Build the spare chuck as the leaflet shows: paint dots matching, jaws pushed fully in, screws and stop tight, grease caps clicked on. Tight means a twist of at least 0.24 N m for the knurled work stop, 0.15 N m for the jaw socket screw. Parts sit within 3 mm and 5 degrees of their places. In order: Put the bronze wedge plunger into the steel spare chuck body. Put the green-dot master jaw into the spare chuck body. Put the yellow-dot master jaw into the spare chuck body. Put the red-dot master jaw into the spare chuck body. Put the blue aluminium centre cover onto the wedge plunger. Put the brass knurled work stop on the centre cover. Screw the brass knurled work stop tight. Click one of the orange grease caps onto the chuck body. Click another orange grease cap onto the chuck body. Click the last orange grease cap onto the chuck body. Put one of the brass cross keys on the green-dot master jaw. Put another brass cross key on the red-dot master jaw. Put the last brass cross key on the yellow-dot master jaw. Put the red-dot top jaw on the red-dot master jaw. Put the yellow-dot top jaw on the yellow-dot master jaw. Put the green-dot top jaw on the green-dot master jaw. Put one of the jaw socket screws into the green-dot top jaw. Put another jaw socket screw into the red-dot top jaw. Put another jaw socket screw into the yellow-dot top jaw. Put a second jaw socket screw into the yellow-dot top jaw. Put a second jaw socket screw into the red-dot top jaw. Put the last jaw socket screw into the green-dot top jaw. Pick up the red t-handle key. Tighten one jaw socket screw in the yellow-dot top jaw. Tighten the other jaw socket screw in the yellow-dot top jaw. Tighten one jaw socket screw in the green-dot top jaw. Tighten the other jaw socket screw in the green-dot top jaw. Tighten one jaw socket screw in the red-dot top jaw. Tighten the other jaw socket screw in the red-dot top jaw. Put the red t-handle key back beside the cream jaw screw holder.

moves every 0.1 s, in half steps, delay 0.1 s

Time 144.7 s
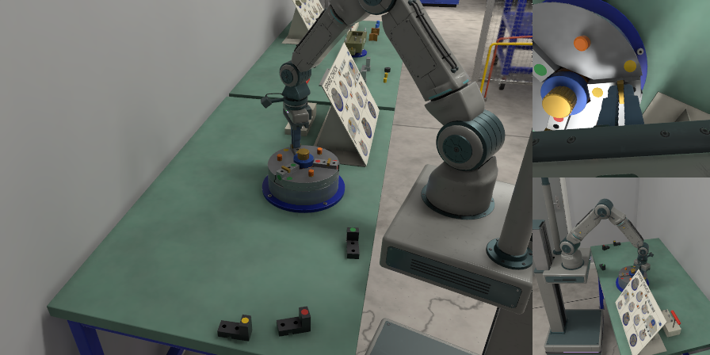C533 R513683571500600500475500597007e561562531

R500506500
hold
hold
R500502500498500500515
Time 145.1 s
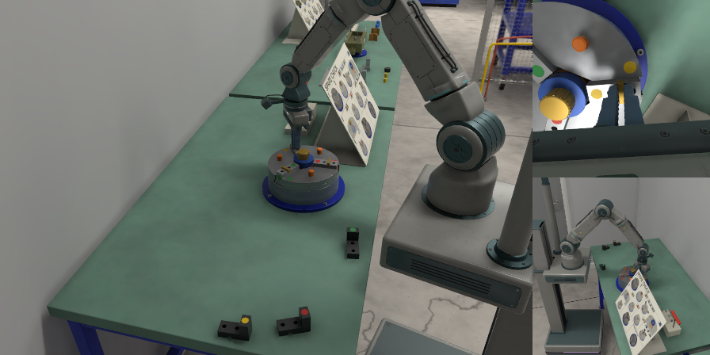C533 R513684571500600500475500597007e561562531

hold
R500502500500500500500
hold
R502494500
